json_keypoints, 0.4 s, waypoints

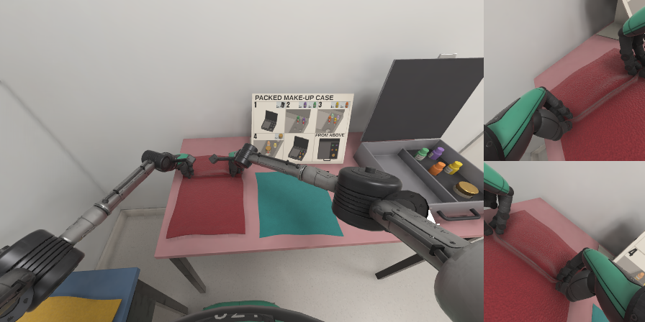R 607 6 18, -1 10 -99, 99 12 0, 2, tips 16 34 125, 22 50 125, 4 52 124, -12 47 122, -27 49 109. L 608 189 17, 0 -13 -99, -100 9 -1, 0, tips 15 -35 125, 24 -50 126, 3 -49 123, -10 -41 58, -21 -40 52. Base. Head -3 44. Camera 94 -5 613, 70 -4 -72, -5 -100 0
{"right": {"points": [607.7, -6.1, 137.3, 595.8, 5.1, 17.9, 617.7, 7.7, 18.0], "thumb": [16.4, 33.9, 124.8], "index": [22.1, 50.2, 125.4], "middle": [4.1, 51.6, 124.4], "ring": [-12.4, 47.0, 121.5], "little": [-27.3, 48.8, 109.3]}, "left": {"points": [608.0, 205.5, 135.6, 597.7, 190.4, 16.6, 617.6, 188.6, 16.8], "thumb": [14.6, -34.8, 124.5], "index": [23.8, -49.7, 125.5], "middle": [2.8, -49.3, 123.0], "ring": [-9.6, -40.9, 57.5], "little": [-21.4, -40.3, 52.3]}, "base": [0.0, 0.0, 0.000], "head": [-0.052, 0.769]}

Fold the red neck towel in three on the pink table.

{"right": {"points": [582.8, -6.2, 161.5, 571.4, 5.0, 42.1, 591.3, 7.2, 42.1], "thumb": [19.3, 67.3, 109.8], "index": [19.0, 32.1, 117.4], "middle": [4.6, 42.3, 120.7], "ring": [-12.4, 46.8, 121.5], "little": [-27.2, 48.8, 109.3]}, "left": {"points": [581.6, 205.6, 159.5, 570.9, 190.7, 40.5, 590.8, 188.9, 40.6], "thumb": [19.1, -66.9, 110.1], "index": [18.3, -32.1, 117.0], "middle": [5.5, -41.2, 118.0], "ring": [-9.7, -41.2, 56.9], "little": [-21.1, -40.5, 52.3]}, "base": [-0.3, -0.1, 0.000], "head": [-0.053, 0.768]}
